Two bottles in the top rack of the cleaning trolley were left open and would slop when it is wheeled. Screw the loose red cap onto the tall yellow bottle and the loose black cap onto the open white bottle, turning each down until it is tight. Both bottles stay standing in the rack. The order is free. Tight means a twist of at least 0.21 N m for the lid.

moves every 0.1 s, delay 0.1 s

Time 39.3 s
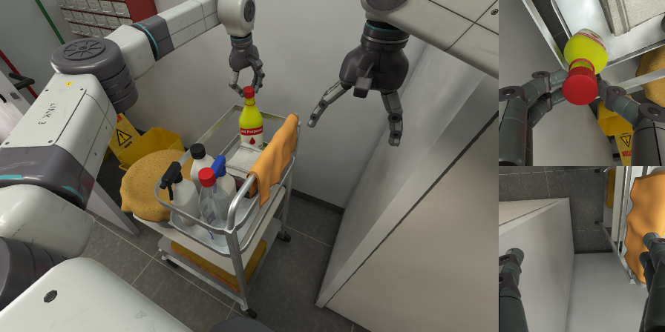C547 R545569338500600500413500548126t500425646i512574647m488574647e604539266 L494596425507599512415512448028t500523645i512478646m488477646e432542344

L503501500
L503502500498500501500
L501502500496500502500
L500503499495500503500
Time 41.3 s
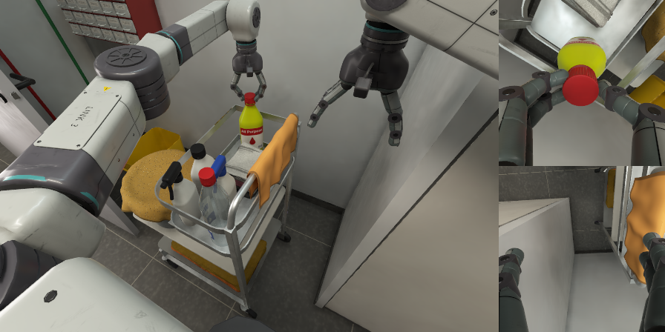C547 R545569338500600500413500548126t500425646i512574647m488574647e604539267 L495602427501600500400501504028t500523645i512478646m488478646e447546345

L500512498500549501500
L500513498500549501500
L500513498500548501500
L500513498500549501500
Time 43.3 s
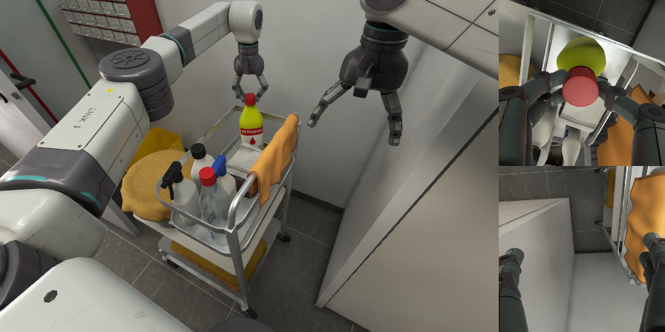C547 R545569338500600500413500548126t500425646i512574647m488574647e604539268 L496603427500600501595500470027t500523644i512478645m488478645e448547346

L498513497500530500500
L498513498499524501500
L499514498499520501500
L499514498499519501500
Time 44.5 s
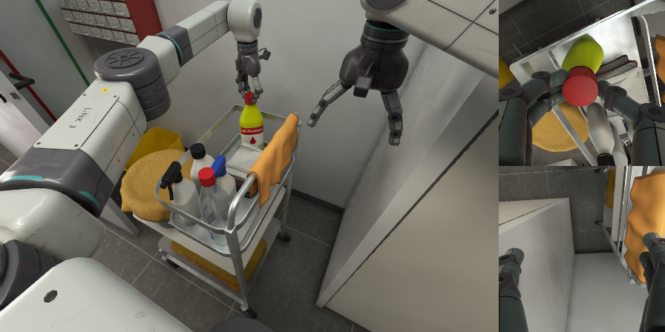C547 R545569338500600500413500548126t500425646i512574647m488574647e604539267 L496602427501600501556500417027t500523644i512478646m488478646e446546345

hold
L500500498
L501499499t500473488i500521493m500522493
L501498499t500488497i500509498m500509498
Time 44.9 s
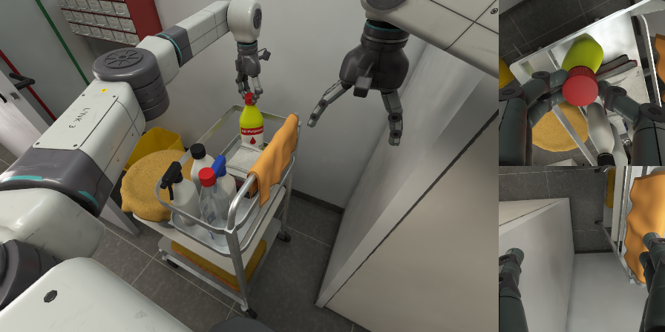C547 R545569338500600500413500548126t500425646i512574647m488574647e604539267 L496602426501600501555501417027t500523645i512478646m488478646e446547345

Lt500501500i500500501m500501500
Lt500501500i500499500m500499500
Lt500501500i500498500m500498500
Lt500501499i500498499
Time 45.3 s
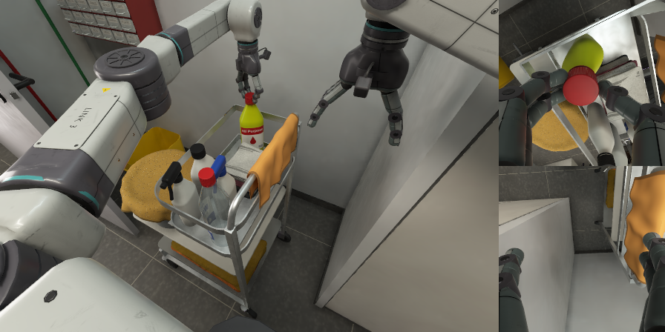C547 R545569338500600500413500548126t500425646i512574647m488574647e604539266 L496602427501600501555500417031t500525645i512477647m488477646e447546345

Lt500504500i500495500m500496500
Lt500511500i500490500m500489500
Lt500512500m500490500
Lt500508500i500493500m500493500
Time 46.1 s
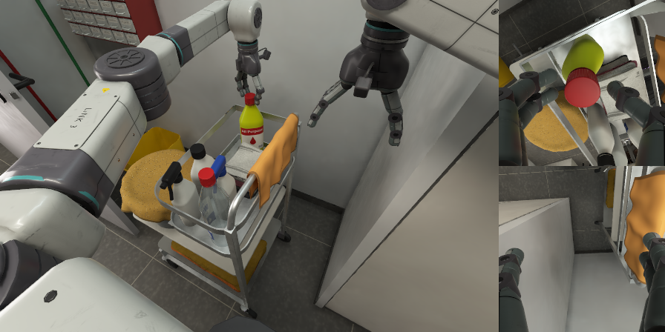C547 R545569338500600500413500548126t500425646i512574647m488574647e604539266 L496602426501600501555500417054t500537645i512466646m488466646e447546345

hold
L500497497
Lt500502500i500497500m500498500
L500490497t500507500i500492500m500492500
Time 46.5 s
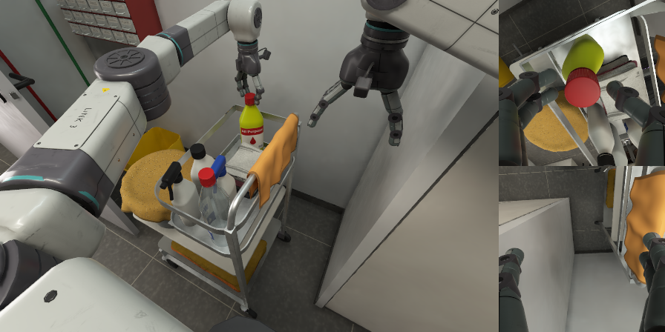C547 R545569338500600500413500548126t500425646i512574647m488574647e604539266 L496602426501600501555500417054t500536645i512466646m488466646e447546345

L500482497t500509500i500491500m500491500
L499470493
L497462489
L495458485
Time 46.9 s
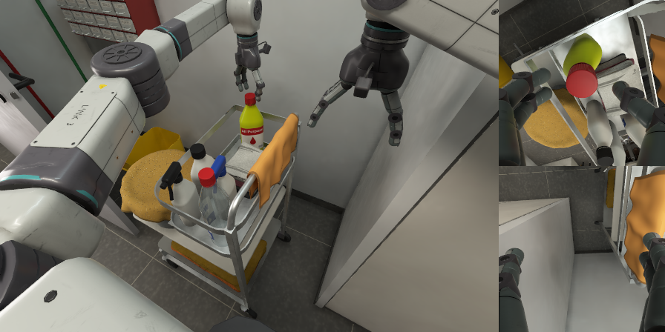C547 R545569338500600500413500548126t500425646i512574647m488574647e604539266 L496596426501600501555500417069t500544645i512458646m488458646e446544344

L495459482
L496468484
L498479489
L499489494
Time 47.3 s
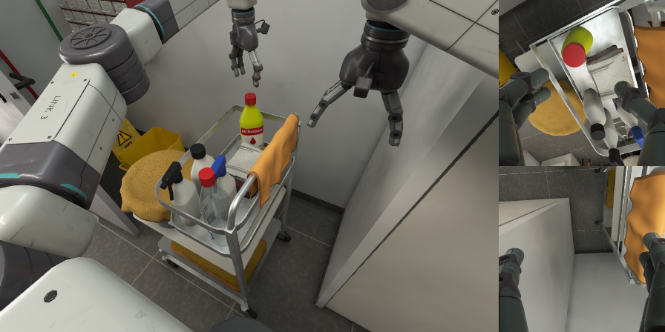C547 R545569338500600500413500548126t500425646i512574647m488574647e604539266 L494581420501600502555501417072t500545645i512457646m488457646e439537344

hold
hold
hold
hold
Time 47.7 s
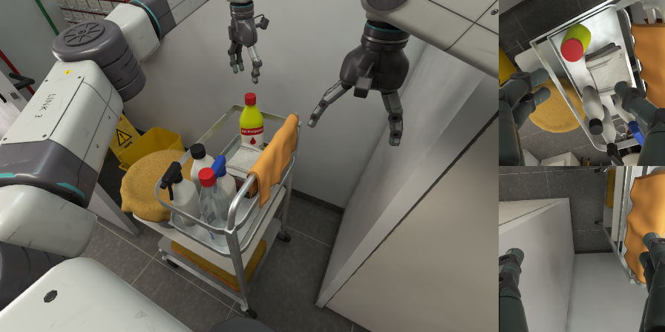C547 R545569338500600500413500548126t500425646i512574647m488574647e604539266 L494578419501600501556500417072t500545645i512457646m488457646e438536343

hold
hold
hold
hold
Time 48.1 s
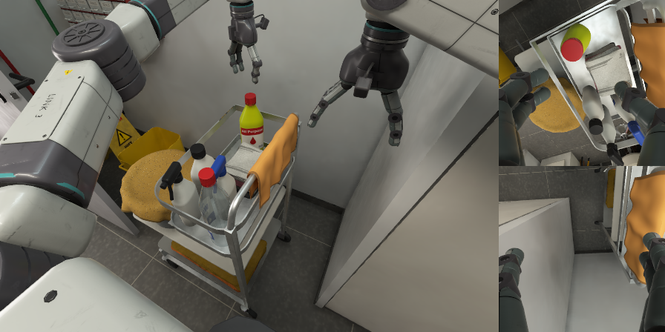C547 R545569338500600500413500548126t500425646i512574647m488574647e604539266 L494578419501600501556500417072t500545645i512457646m488457646e438536343

hold
hold
hold
hold
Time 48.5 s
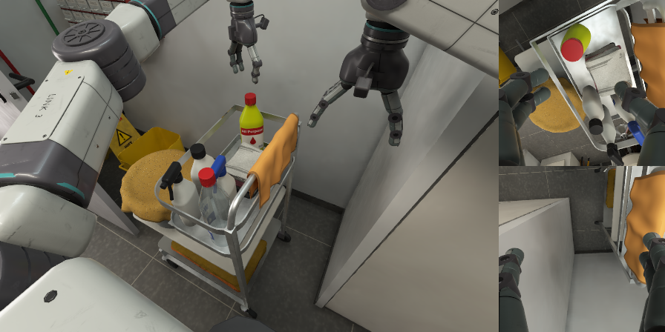C547 R545569338500600500413500548126t500425646i512574647m488574647e604539266 L494578419501600501555500417072t500545645i512457646m488457646e438536343

done
